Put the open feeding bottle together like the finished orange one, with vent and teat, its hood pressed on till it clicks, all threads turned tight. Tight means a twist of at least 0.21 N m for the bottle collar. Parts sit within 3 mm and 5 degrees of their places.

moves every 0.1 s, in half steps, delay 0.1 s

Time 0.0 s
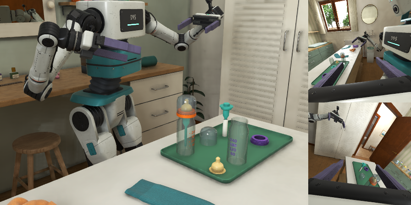C517 R483536509591527531539469413128e391570532 L543522612445524420417493555128e540547714

hold
B500500497
B500500489
B500500477
L499500498 B500500466
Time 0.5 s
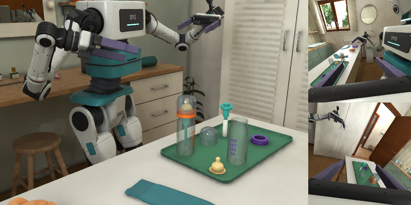C517 R480536508592527529537469412128e390570533 L543522610443524421418493557128e541547713

R497500499 B500500456
B500500447
B500500439
L499500498 B500500433
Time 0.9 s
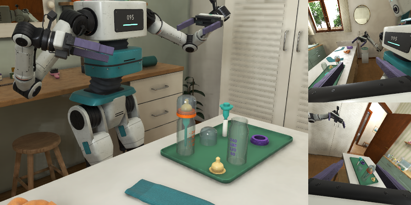C517 R462536504595527516524469408128e377570541 L539522596432524431427493568128e551547699

R499500498 B500500429
B500500426
B500500424
B500500423
